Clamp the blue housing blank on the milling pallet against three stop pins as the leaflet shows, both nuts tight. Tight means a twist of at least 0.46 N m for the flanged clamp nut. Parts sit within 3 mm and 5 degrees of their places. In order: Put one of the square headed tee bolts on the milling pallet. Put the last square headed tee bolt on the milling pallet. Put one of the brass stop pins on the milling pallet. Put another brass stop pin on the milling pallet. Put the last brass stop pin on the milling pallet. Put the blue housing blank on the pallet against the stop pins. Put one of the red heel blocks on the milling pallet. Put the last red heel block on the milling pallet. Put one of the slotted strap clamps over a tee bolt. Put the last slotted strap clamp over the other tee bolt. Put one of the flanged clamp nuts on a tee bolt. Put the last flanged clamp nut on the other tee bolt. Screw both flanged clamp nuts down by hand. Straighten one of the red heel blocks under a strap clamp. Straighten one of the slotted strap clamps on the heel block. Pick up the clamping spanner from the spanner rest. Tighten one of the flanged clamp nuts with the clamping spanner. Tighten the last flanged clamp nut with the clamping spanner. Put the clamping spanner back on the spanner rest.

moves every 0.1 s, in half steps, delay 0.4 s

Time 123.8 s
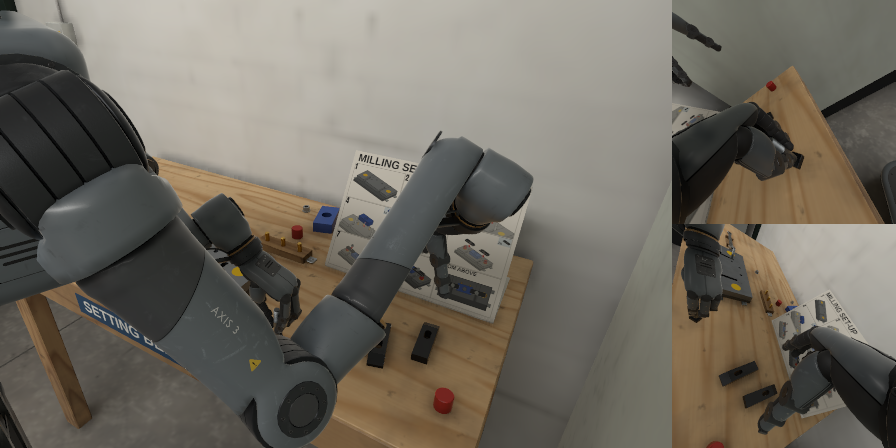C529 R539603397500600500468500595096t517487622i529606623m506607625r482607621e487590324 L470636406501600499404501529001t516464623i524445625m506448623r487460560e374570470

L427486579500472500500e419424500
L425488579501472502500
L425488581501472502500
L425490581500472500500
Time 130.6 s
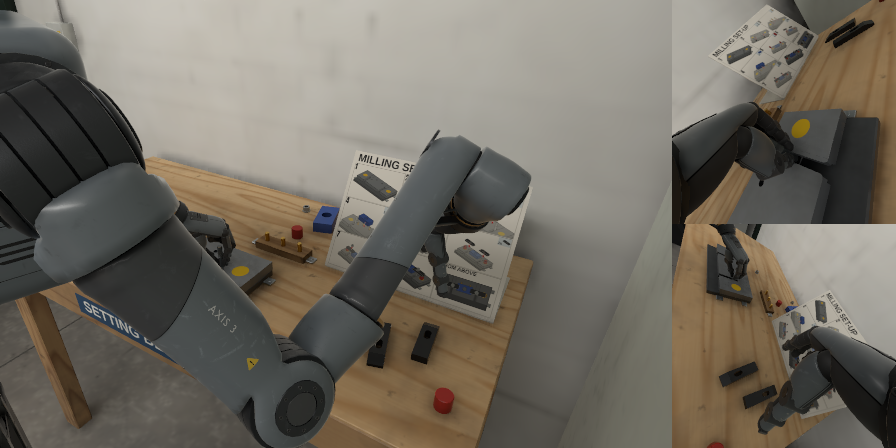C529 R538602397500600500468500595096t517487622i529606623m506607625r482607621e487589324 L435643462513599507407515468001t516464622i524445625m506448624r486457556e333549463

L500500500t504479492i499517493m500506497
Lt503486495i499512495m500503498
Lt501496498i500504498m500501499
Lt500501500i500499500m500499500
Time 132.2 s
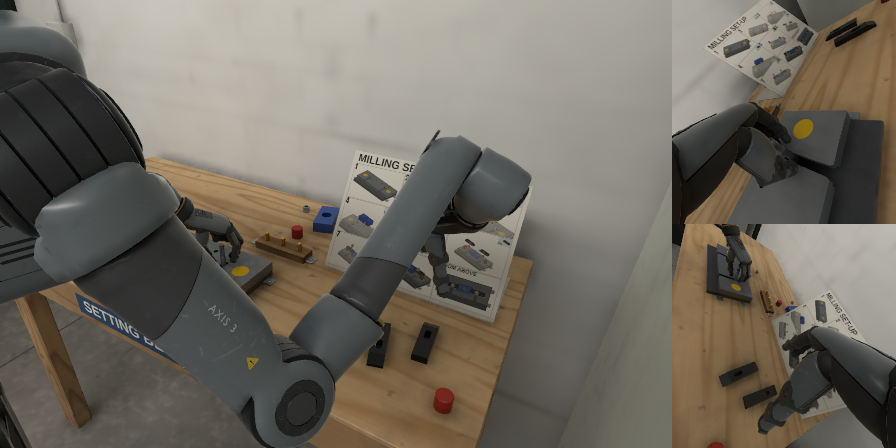C529 R538603397500600500468500595096t517487622i529606623m506607625r482607621e487589324 L435643462511599503406511467027t517475623i526431625m506431624r487459563e334548465

L500440500
L505436503500498500500
L530450517501490502500
L559470531499480504500
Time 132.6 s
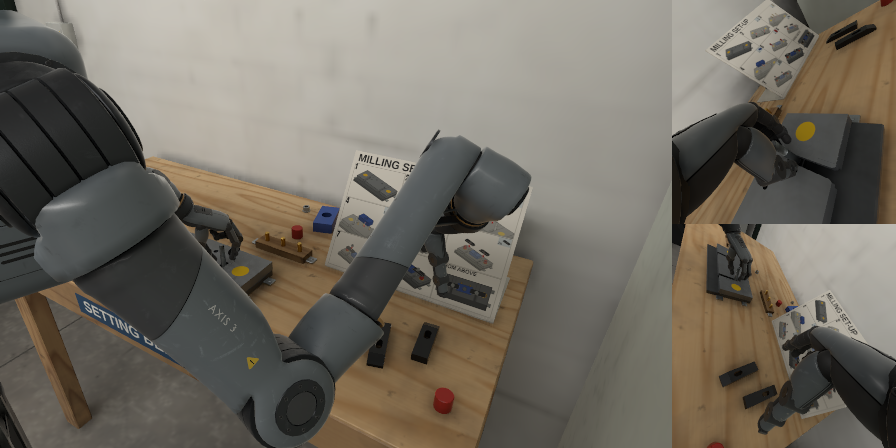C529 R538603397500600500468500595096t517487622i529606623m506607625r482607621e487589324 L435638462511599503406511467026t517474623i525431625m506431624r487459566e334543466

L583498543495472505500
L595518550496468507500
L597528549496466507500e588584519
L595528550495468505500e595574513
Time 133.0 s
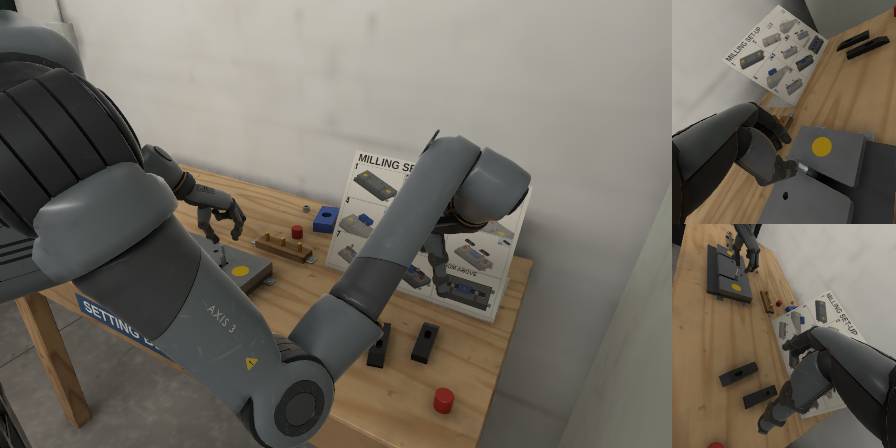C529 R538602397500600500468500595096t517487622i529606623m506607625r482607621e487589324 L441627466509599504409510460026t517474623i525431625m506431624r487459566e338539470

L595528550497470505500e597566506
L592528547499474504500e598556499
L575526537499482502500
L554520528
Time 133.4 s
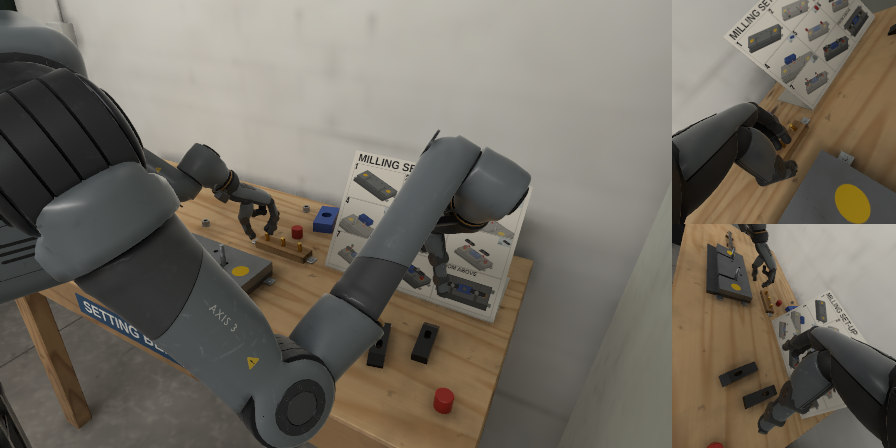C529 R538603397500600500468500595096t517487622i529606623m506607625r482607621e487590324 L462632477503600501421503439026t517474623i525431625m506431624r487459566e356556474

L528510517
hold
hold
hold
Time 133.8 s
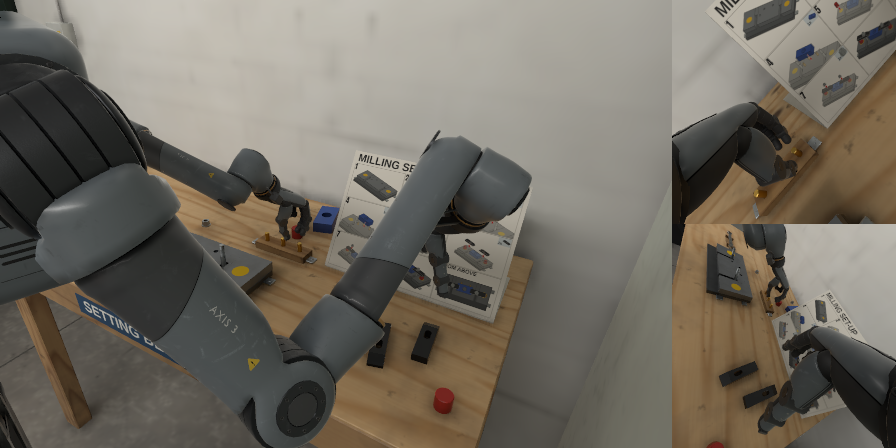C529 R539603397500600500468500595096t517487622i529606623m506607625r482607621e487590324 L478638485500600499429500429026t517474623i525431625m506431624r487459566e373565474

hold
hold
L496518501
L494536502
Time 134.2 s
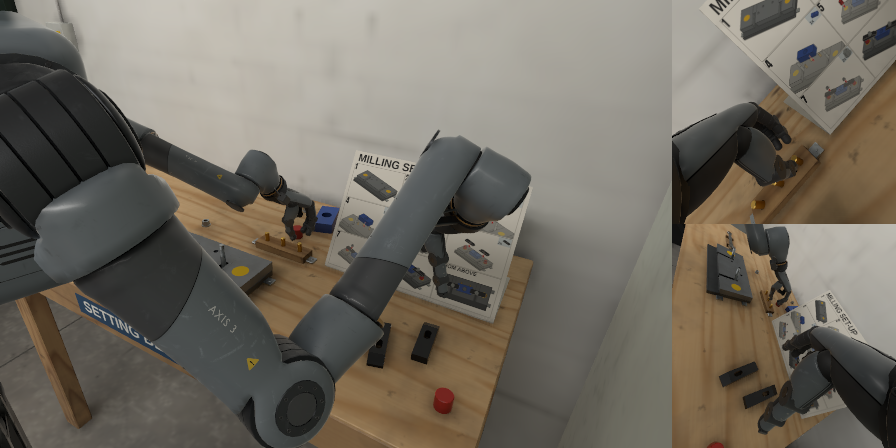C529 R538603397500600500468500595096t517487622i529606623m506607625r482607621e487590324 L479638486501600500429500429026t517474623i525431625m506431624r487459566e374565473

L494540502
L498534501
L500522500
hold
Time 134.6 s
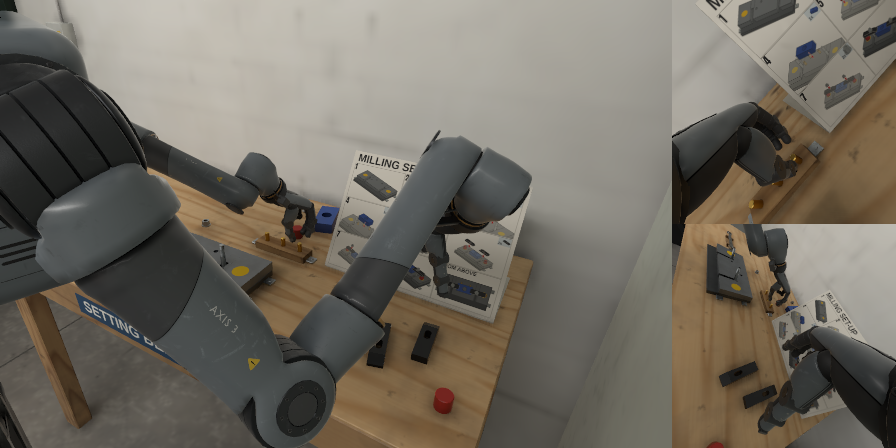C529 R538603397500600500468500595096t517487622i529606623m506607625r482607621e487590324 L479642486501600500429500429026t517474623i525431625m506431624r487459566e374567472

hold
hold
hold
hold
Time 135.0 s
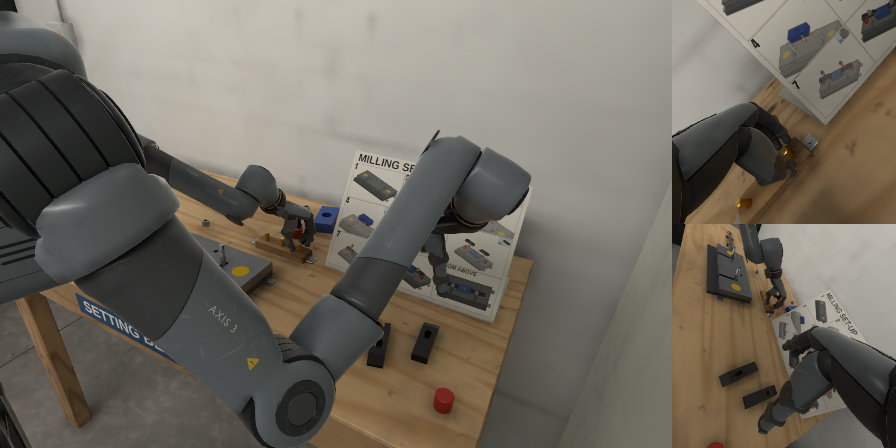C529 R538603397500600500468500595096t517487622i529606623m506607625r482607621e487590324 L479647486501600500429500429026t517474623i525431625m506431624r487459566e375569471

L498500501
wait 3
Lt500497501i499506500m500505500
hold
Lt500496500i499506500m500505500
Lt500495500i499506500m500505500
Lt500494500i499506500m500505500
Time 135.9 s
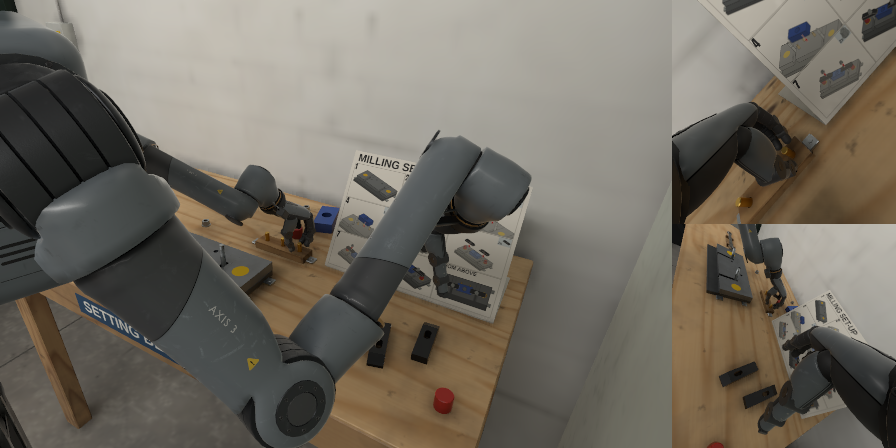C529 R538603397500600500468500595096t517487622i529606623m506607625r482607621e487590324 L478647486501600500429500429025t517474623i525433625m506432625r487459566e374569471

Li499507500m500505500
Lt500495500i499507500m500505500
Lt500494500i499506499m500505500
Lt500499500i500502499m500505500
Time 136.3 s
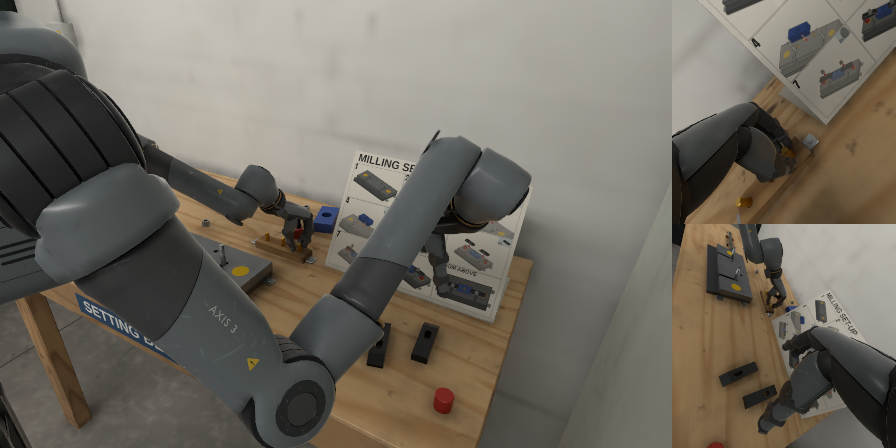C529 R538603397500600500468500595096t517487622i529606623m506607625r482607621e487590324 L478647486501600500429500429012t517469624i525441625m506439625r487459566e374569471

Lm500505500
Lt501493498i499506498m500501499
Lt501488496i499508498m500501498r500500497
L500488500m500501498
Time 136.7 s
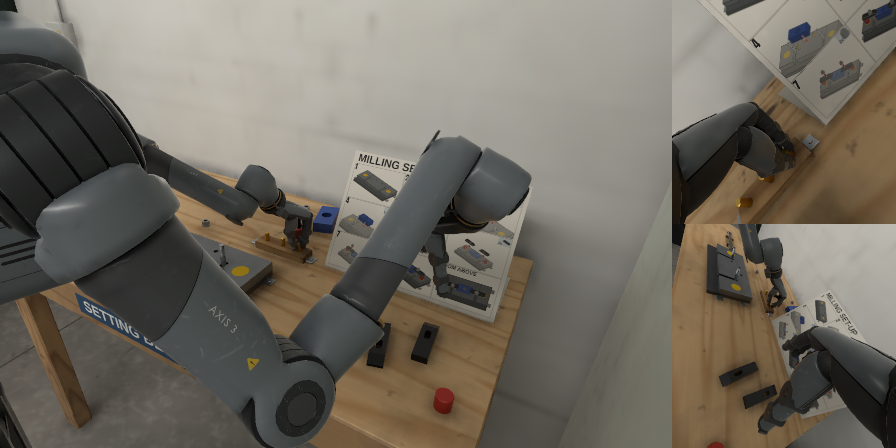C529 R538603397500600500468500595096t517487622i529606623m506607625r482607621e487590324 L478647486501600500429501429005t516466625i524445626m506444625r487459566e374569471

L500464500t501490497m500503498r500500497
L482448497r500500497e478468517
L452444491r500500497e451458518
L421454487e427454512
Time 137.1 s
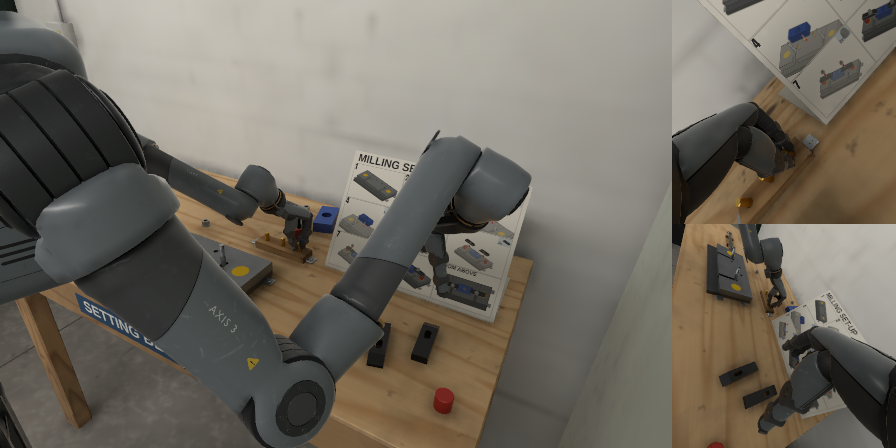C529 R538603397500600500468500595096t517487622i529606623m506607625r482607621e487590324 L478646486501600500429500429003t516464624i524445626m506444625r487459564e374569471

L404468483t502490497i499508497m500505498r500500497e416452503
L395476480t502489497e412444496
L395480480t502488497r500499497e417436492
L395484480501500502500e418428488
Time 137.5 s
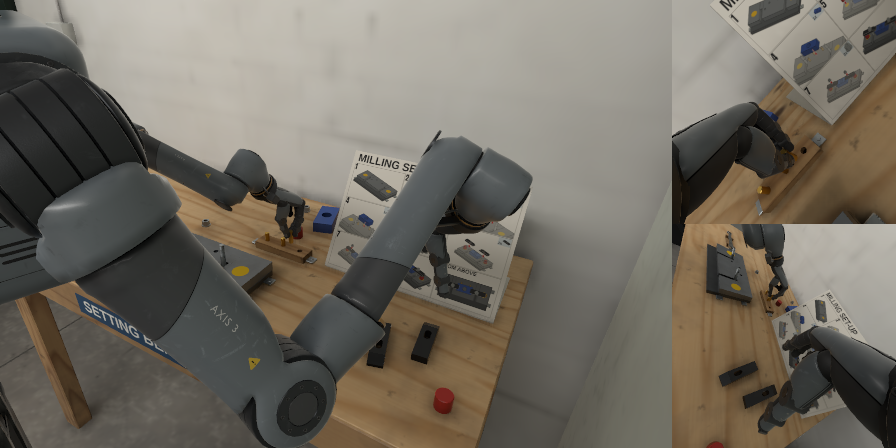C529 R538603397500600500468500595096t517487622i529606623m506607625r482607621e487590324 L469635485501600500429501429002t516464624i524446626m506444624r487459561e364561474

L395488480e429422485
L401498480r500499499
L418510484
L443520489
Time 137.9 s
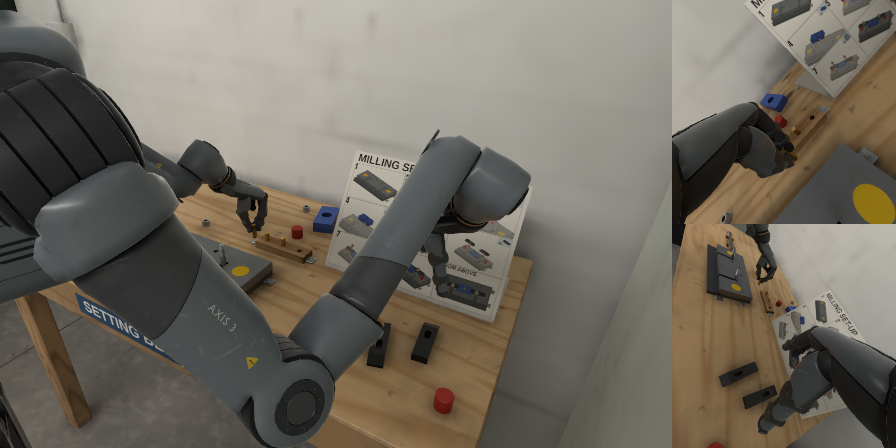C529 R538603397500600500468500595096t517487622i529606623m506607625r482607621e487590324 L446630480501600500430501429002t516464624i524446625m506445625r487459558e345547472

L474520497t503490497
L494514502t502492497i499506498m500504498
hold
L500502500
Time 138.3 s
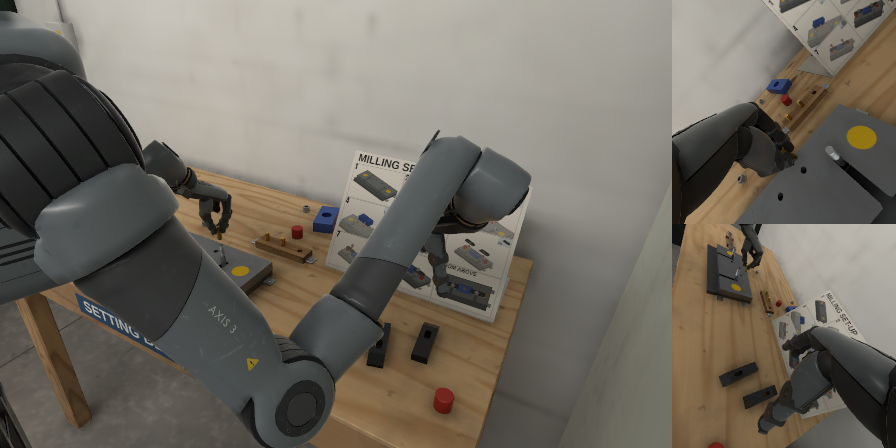C529 R538602397500600500468500595096t517487622i529606623m506607625r482607621e487590325 L428632477501600501430501429002t516464624i524446625m506445625r486458557e335535469

hold
hold
L500508500
L502518499
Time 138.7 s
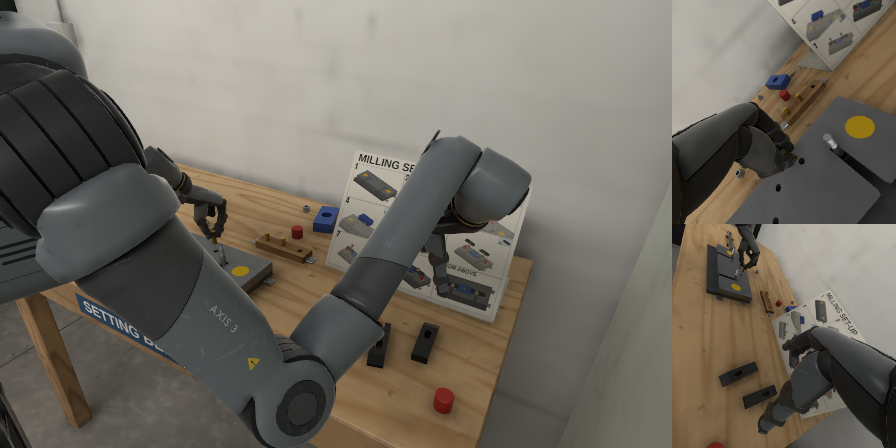C529 R538603397500600500468500595096t517487622i529606623m506607625r482607621e487590324 L427634477500600500430501429002t516464624i524446625m506445624r486458557e335536469

L501522498
L499520498
L499520498
L499518498
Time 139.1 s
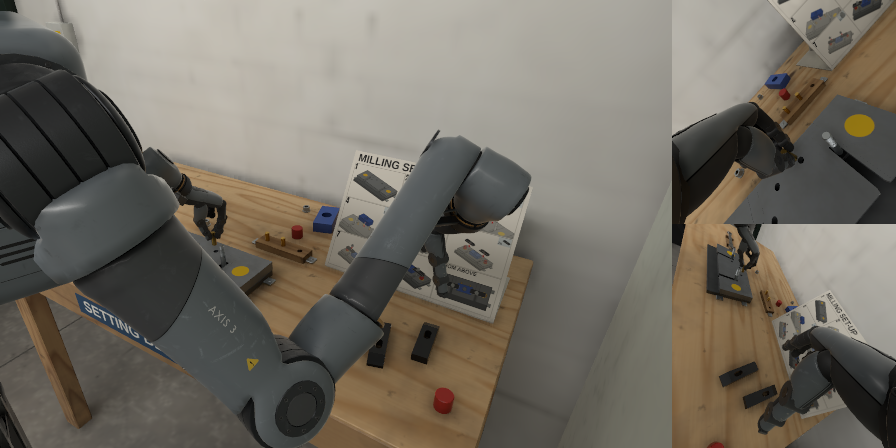C529 R538603397500600500468500595096t517487622i529606623m506607625r482607621e487590324 L427636477500600500430500429002t516464624i524446625m506445624r486458557e335538468

L500512500
hold
L500500500
hold
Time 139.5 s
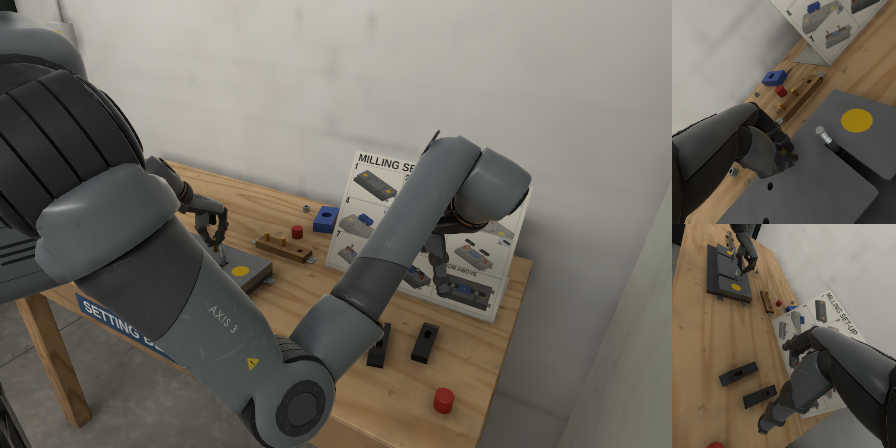C529 R538603397500600500468500595096t517487622i529606623m506607625r482607621e487590324 L427640476500600500430501429002t516464624i524446625m506445624r486458557e335542468

L500500500
L500510500
L500518500
hold
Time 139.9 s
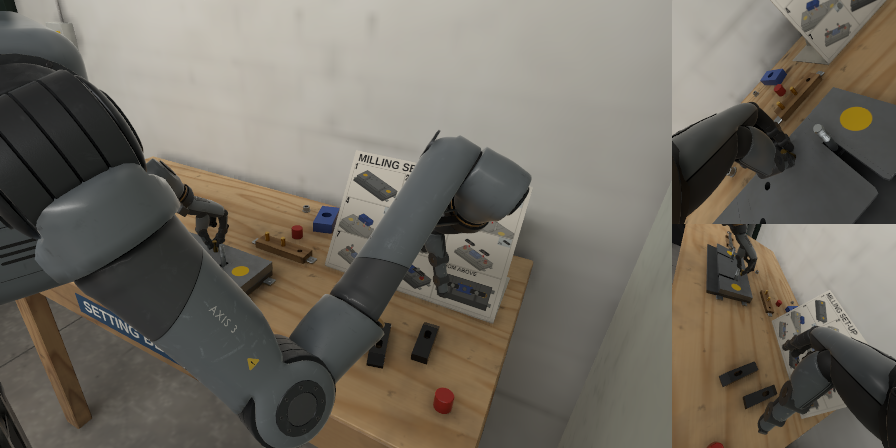C529 R538603397500600500468500595096t517487622i529606623m506607625r482607621e487590324 L428641476500600500430500429002t516464624i524446625m506445624r486458557e335543467

L500504500
Lt502490497i499507497
Lt502491498
Lt501493498i500505498m500503498
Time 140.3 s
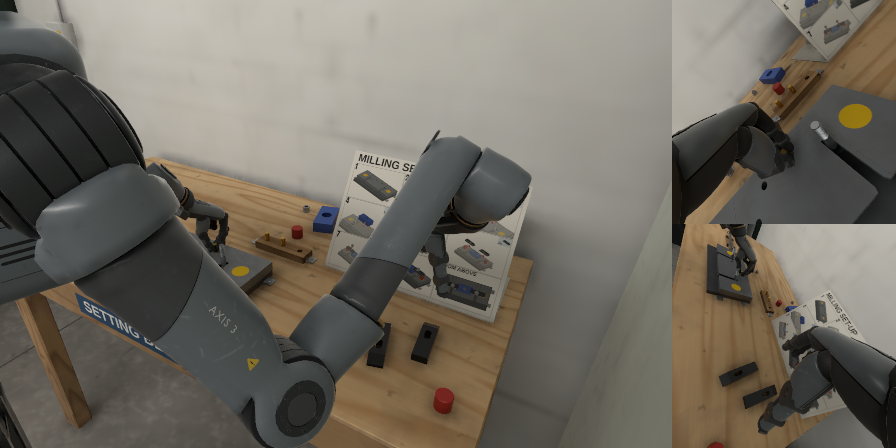C529 R538603397500600500468500595096t517487622i529606623m506607625r482607621e487590324 L428643476501600500430501429002t516464623i524446625m506445624r486458557e335545467

Lt500498500i500502500m500501500
Lt500501500i500499500m500499500
Lt500501500i500499500m500498500
Lt500502500i500498500m500498500
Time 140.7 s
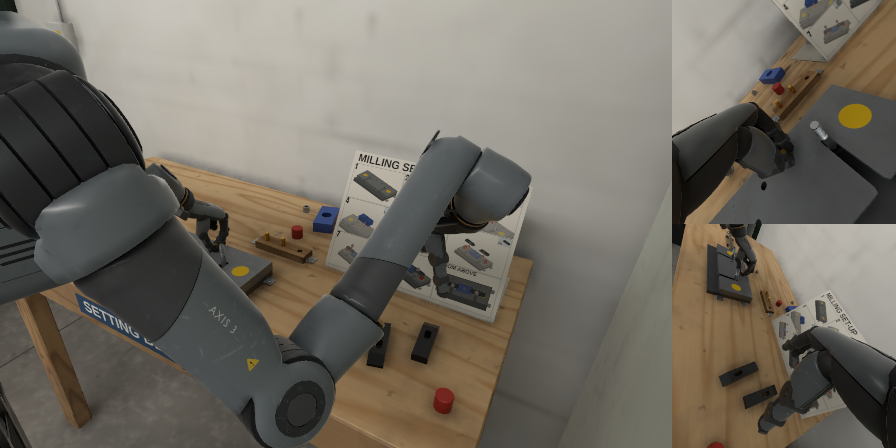C529 R538603397500600500468500595096t517487622i529606623m506607625r482607621e487590324 L428643476501600500430501429002t517465624i524446625m506445624r486458557e336545467

Lt500502499i500497500m500497500
Lt500506499i501493499m500494500r500501501
Lt500510500i502484499m500489501r500501505
Lt500508500i501488499m500491500r500502506
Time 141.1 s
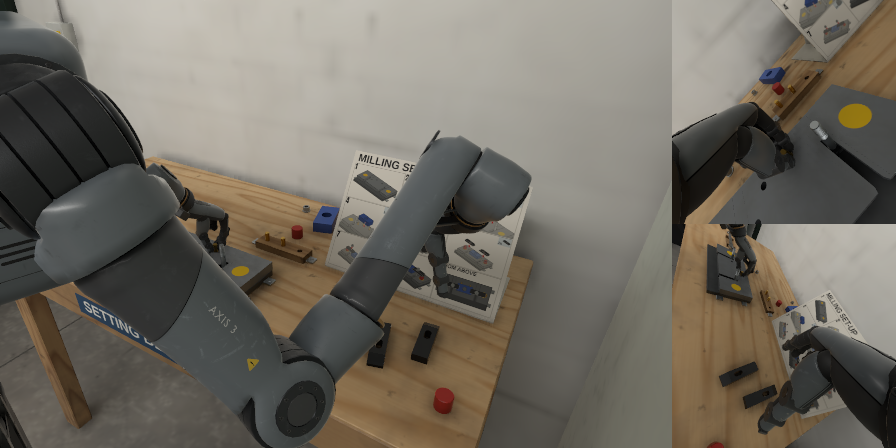C529 R538603397500600500468500595096t517487622i529606623m506607625r482607621e487590324 L428643476500600500430501429006t516466624i524444626m506443624r486458557e336545467

Lt500504500i501493500m500494500r500502506
Li500499500r500501505
Li500501500r500500504
L500496500
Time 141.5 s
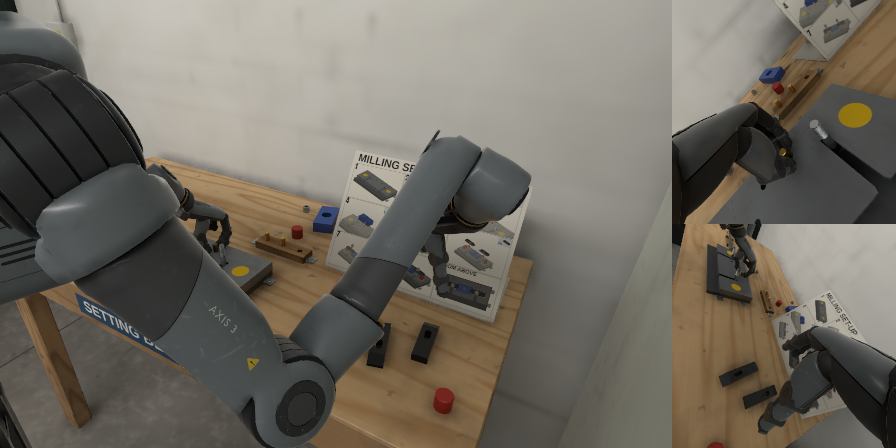C529 R538603397500600500468500595096t517487622i529606623m506607625r482607621e487590324 L428643476500600500430500429025t516475623i525431625m506434625r487459561e336545467

L500478500
L502460501
L519452507
L542456515e522484519
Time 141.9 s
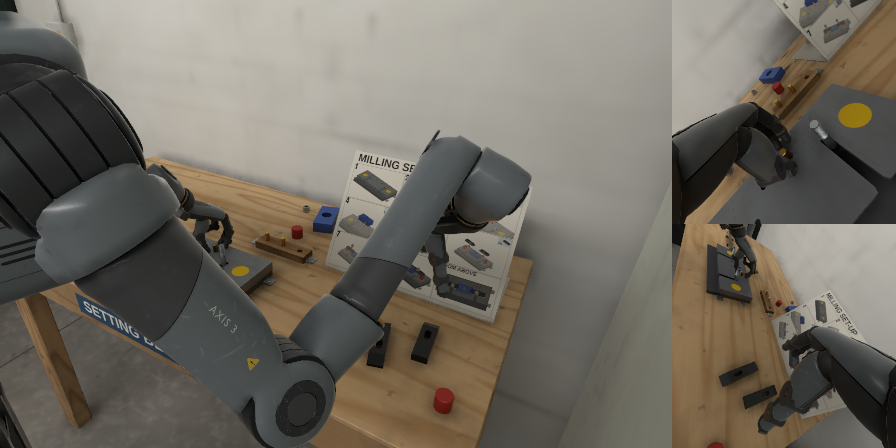C529 R538603397500600500468500595096t517487622i529606623m506607625r482607621e487590324 L428643476500600500430501429028t516476623i526431624m506431624r487460566e335545467

L568476527
L586496534
L595508535
L596512537
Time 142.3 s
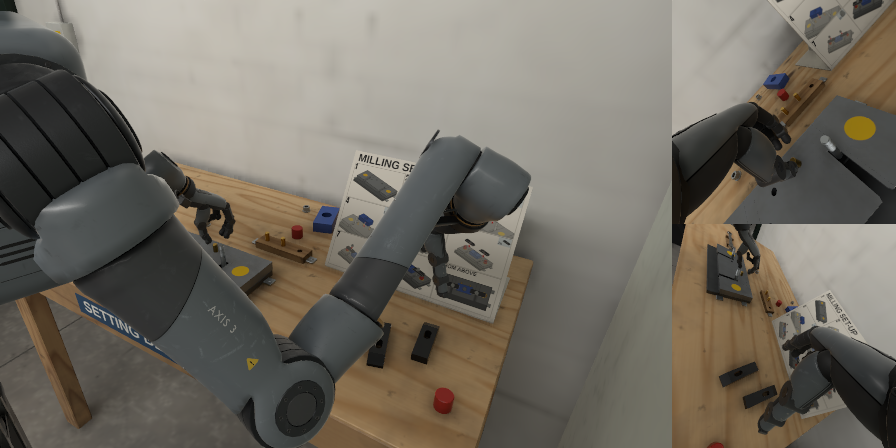C529 R538602397500600500468500595096t517487622i529606623m506607625r482607621e487590324 L432634478501600500430501429028t516476623i526431624m506431624r487460567e337539470

L591514535
L586516532499498498500e574542510
L570516526
L547514518
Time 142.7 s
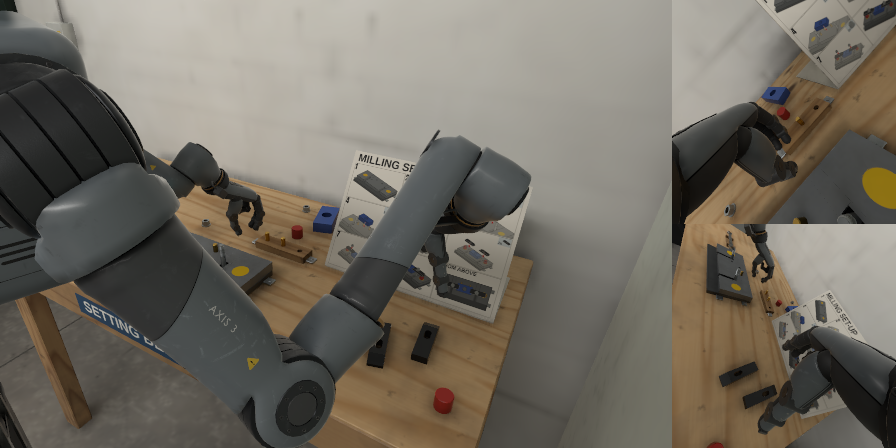C529 R538603397500600500468500595096t517487622i529606623m506607625r482607621e487590324 L452635486500600500430500429028t516476623i526431624m506431624r487460567e350552473

L523508508
hold
hold
hold
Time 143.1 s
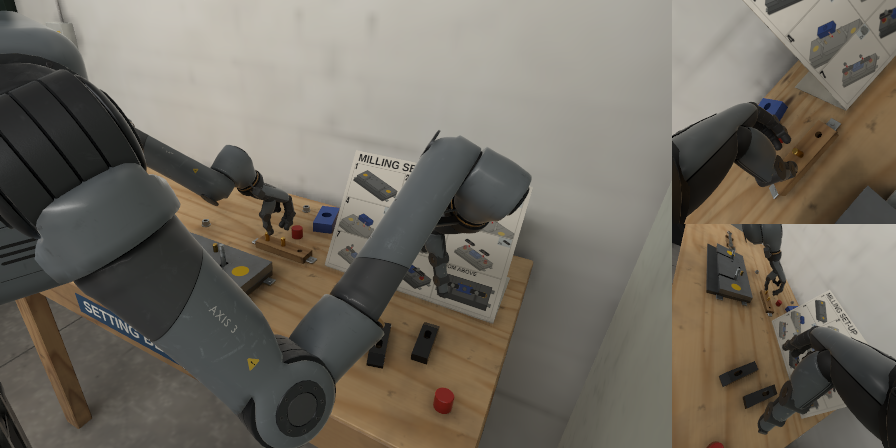C529 R538603397500600500468500595096t517487622i529606623m506607625r482607621e487590324 L467638492500600499430500429028t516476623i526431624m506431624r487460567e364559475

L499518502
L499534502
L500540500
L500534500
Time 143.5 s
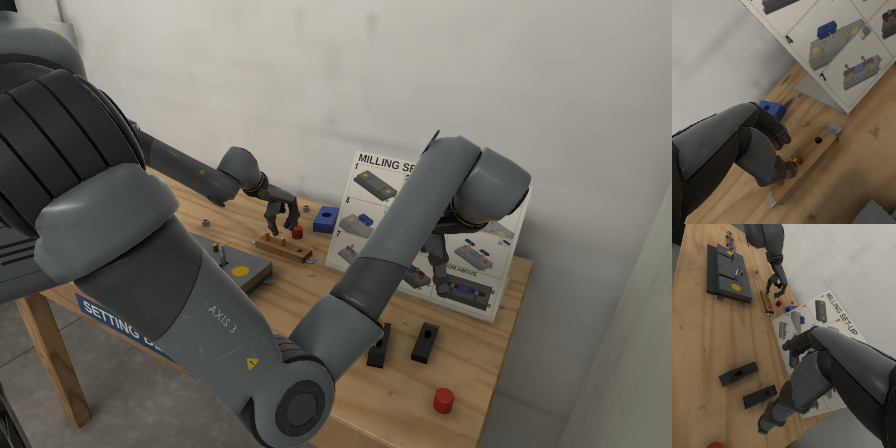C529 R538603397500600500468500595096t517487622i529606623m506607625r482607621e487590324 L468638492501600500430500429028t516476623i526431624m506431624r487460567e364560475

L498520499
hold
L500500500
hold
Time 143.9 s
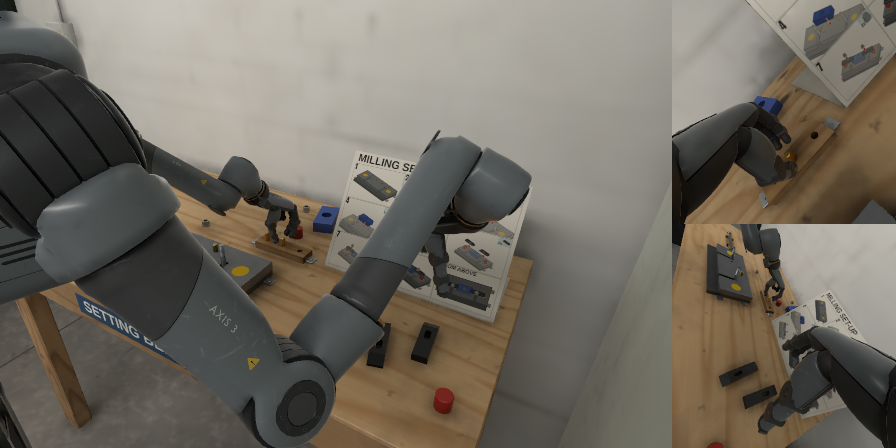C529 R538603397500600500468500595096t517487622i529606623m506607625r482607621e487590324 L468646492501600499430500428028t516476623i526431624m506431624r487460567e366564473

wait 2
Lt500496500i500504500m500505500
hold
Lt500496500i500504500
Lt500497500i500504500m500505500
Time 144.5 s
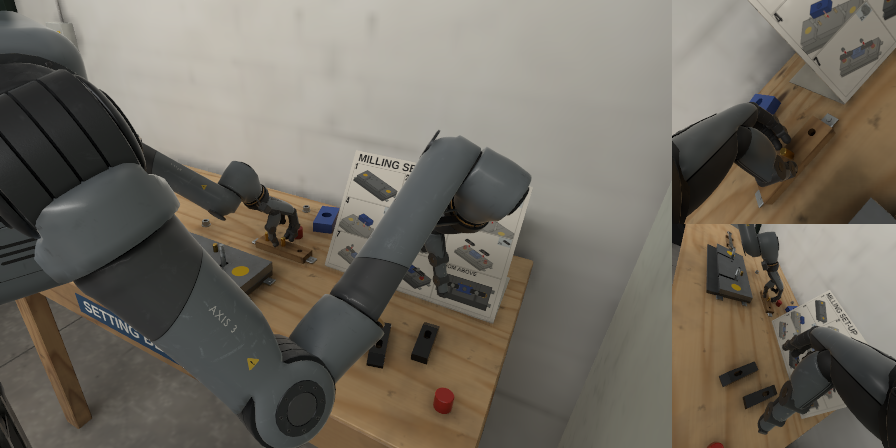C529 R538603397500600500468500595096t517487622i529606623m506607625r482607621e487590324 L468647492501600500430500428028t516476623i526431624m506431624r487460567e366565472

Lt500497500i500504500
Lt500497500i500504500m500505500
Lt500497500i500504500m500505500
Lt500497500i500504500m500505500
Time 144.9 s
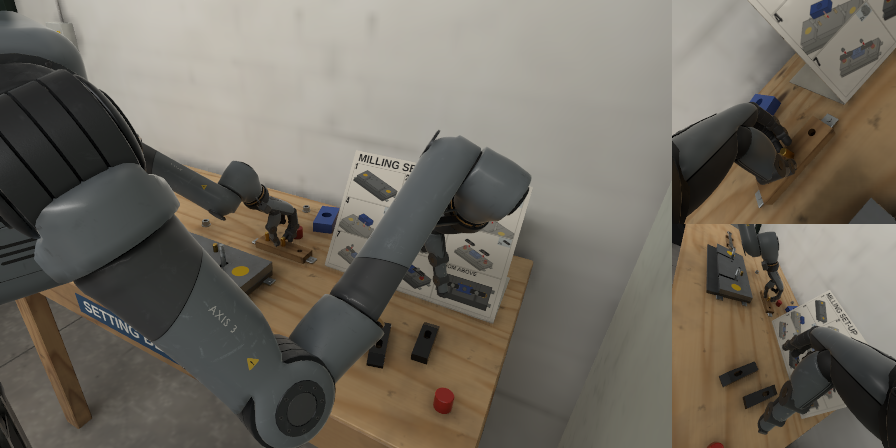C529 R538603397500600500468500595096t517487622i529606623m506607625r482607621e487590324 L468647492501600500430500428018t516471623i525436624m506437624r487460567e366565472

Lt500497500i500505500m500505500
Lt500496500i500505500m500505500
Li500505500m500505500
Lt500499499i500501499m500501499
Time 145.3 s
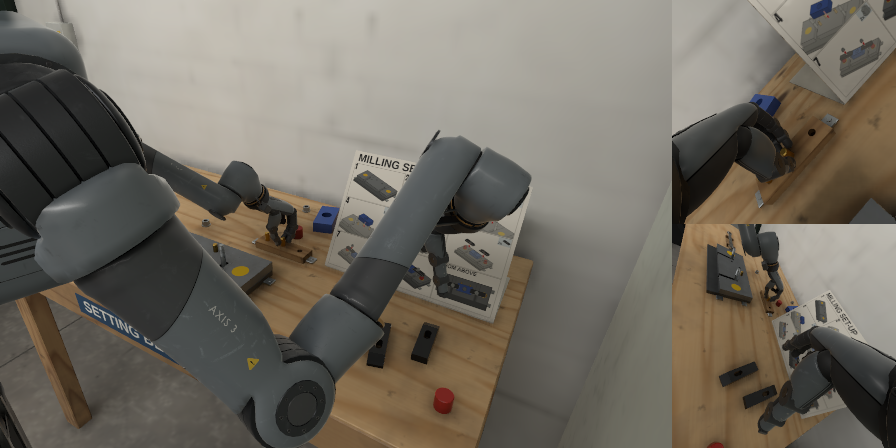C529 R538603397500600500468500595096t517487622i529606623m506607625r482607621e487590324 L468647492501600500430500428009t517468623i525441625m506443625r487460567e366565472

Lt501495498i500502498m500502498r500500499
Lt501490497i500503498m500503497r500500497
L500488500500502500500i500504499m500504498
L500468500r500500497
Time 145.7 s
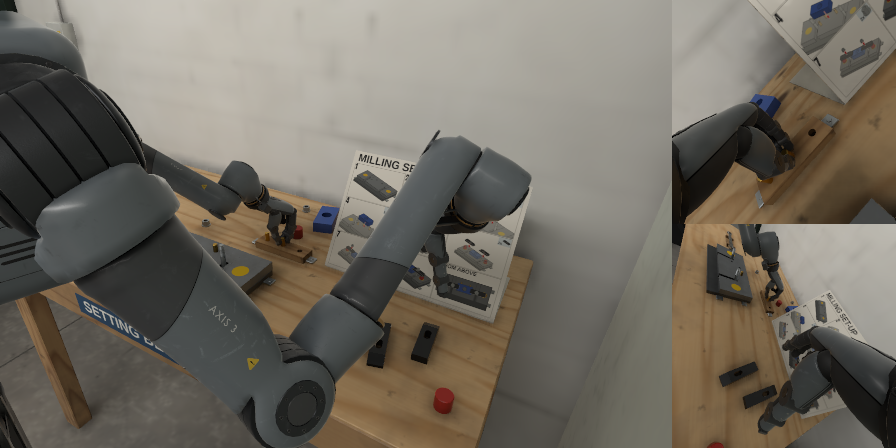C529 R538603397500600500468500595096t517487622i529606623m506607625r482607621e487590324 L468647492501600500430500428005t516467624i524444625m506446625r487460567e366565472

L487452497i500506498r500500497
L464444491m500504498r500500497
L438450488t501492498i499507498r500500497e443442510
L417462486
